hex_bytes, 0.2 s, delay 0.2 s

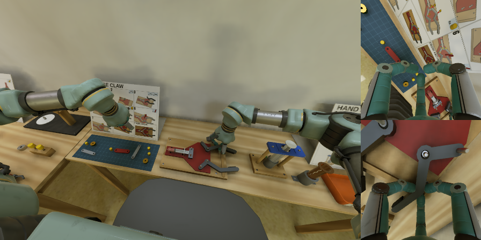R 204 550 352, -3 100 1, 10 -1 99, 18, tips 0 -20 133, 14 8 132, -13 8 133. L -251 408 386, -4 92 40, 15 -39 91, 12, tips 0 14 132, 12 -7 133, -12 -7 133. Base. Camera 578, 0 71 71, 100 0 0

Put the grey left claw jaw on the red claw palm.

80080182E800800800FD380088E78073378D7408C178E73F800800800800800800EA3800800800800800800800800800800800800
